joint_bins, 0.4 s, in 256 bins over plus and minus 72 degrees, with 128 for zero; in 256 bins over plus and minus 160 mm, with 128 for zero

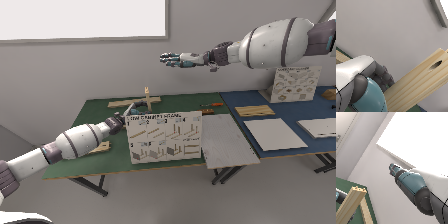R joints 122 39 -128 94 10 21 88, 756 -29 1190, 18 44 -88, 34 81 48, 33, tips 73 128 92, 37 174 124, 6 189 125. L joints 42 53 -60 93 46 11 95, 716 161 952, 24 -96 -15, -97 -24 -1, 54, tips 20 -23 153, 34 -97 154, 8 -98 154. Torso joints 556. Base. Head 2 46. Camera 126 3 1538, 69 3 -72, 4 -100 0

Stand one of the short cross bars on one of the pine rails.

128 128 128 128 128 128 128 72 128 128 128 128 128 128 128 128 128 128 128 128 127 128 129 128 84 128 128 128 128 128 128 128 128 128 128 128 128 128 128 128
